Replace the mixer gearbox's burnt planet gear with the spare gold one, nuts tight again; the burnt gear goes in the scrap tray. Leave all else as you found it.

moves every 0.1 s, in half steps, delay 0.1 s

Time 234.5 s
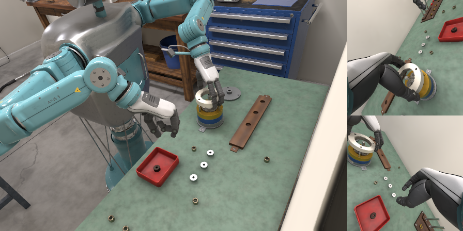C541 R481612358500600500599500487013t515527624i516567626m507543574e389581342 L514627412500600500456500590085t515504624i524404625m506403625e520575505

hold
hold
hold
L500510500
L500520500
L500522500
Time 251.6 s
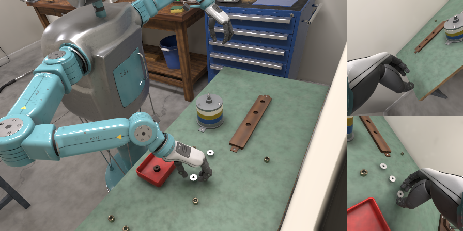C541 R495648349500600500598500479030t515524624i524569625m506569625e401588341 L535612488500600500421500561030t515476625i523430626m506431625e506575575

hold
R500502500
Rt500503500i500498500m500498500
Rt500505500i500495500m500496500
Rt500505500m500496500
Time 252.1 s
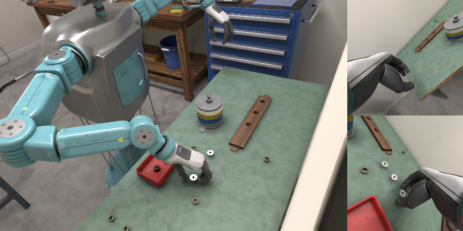C541 R495650349500600500598500479028t515525624i524568625m506568625e401589341 L535612488500600500421500561030t515476625i523430626m506431625e506575575

Rt500505500i500495500m500496500
Rt500504500i500495500m500496500
Rt500504500i500495500m500496500
Rt500499500i500500499m500496500
Rt500503499i500499500m500499500
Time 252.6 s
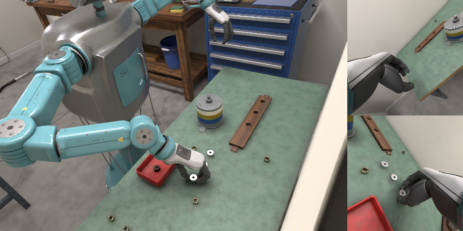C541 R495650349500600500598500479017t515530625i524562626m506562625e401589341 L535612488500600500421500561030t515476625i523430626m506431625e506575575

Rt500509498i499497499m500498499
Rt501511497i499495499m500498498
Rt500508498
Rt501508498m500496499
Rm500496499
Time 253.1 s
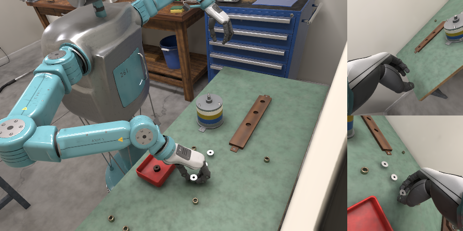C541 R495650349500600500598500479016t515532624i524562625m506562625e401589341 L535612488500600500421500561030t515476625i523430626m506431625e506575575

Rt501508498
Rt501509497i499495498
hold
R500490500
R501472501
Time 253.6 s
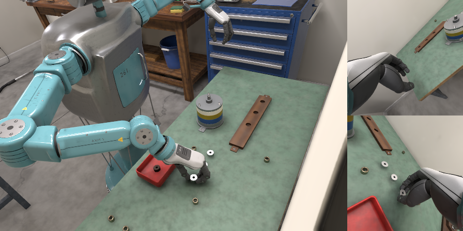C541 R495650349500600500598500479015t515532624i524562625m507562625e401589341 L535612488500600500421500561030t515476625i523430626m506431625e506575575

R502448507500494500500
R505426518500486500500i499494499
R509416535500472500500m499495498e506472500
R516420554501456501500t501510498
R520434568501444501500
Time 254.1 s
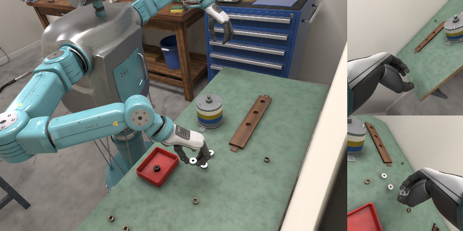C541 R497633354500600500600500494015t515532624i524562626m506562625e401585341 L535612488500600500421500561030t515476625i523430626m506431625e506575575

R522448578500438500500t501511497i499494498
R523458582500434500500
R525468584500432500500
R526478585500432500500t501511497i499493498
R525482586500432500500e573490517
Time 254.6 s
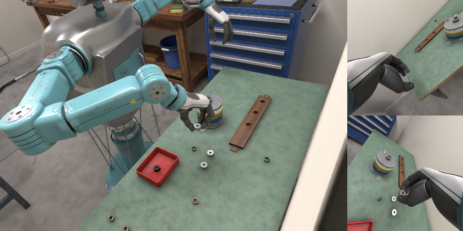C541 R502621375500600500587500550015t515532624i524562625m506562625e413581342 L535612488500600500421500561030t515476625i523430626m506431625e506575575

R523486585501430501500
R523488585500430500500
R525494586500430500500
R525496586500430500500
R525498586500430500500
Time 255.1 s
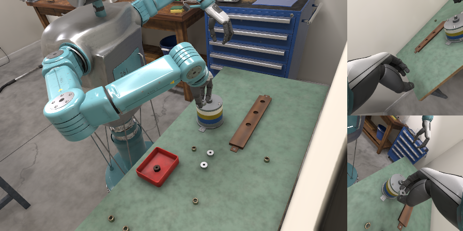C541 R509618398500600500540501592015t515532624i524562625m506562625e434581349 L535612487500600500420500561030t515476625i523430626m506431625e506574575

R525500586501430499500e592500565
R522506581501436499500e585498570
R520514571500444500500
R514522553500458500500
R509528529500476500500
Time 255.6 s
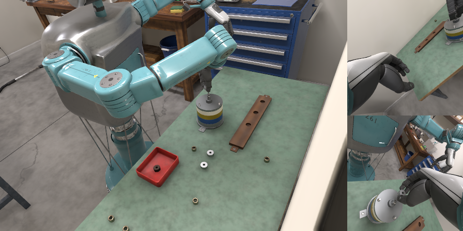C541 R514620419500600500483500599015t515532624i524562625m506562625e457582366 L535612488500600500421500561030t515476625i523430626m506431625e506574575

R503524511499490499500
hold
hold
R500500500500500500500
hold
hold
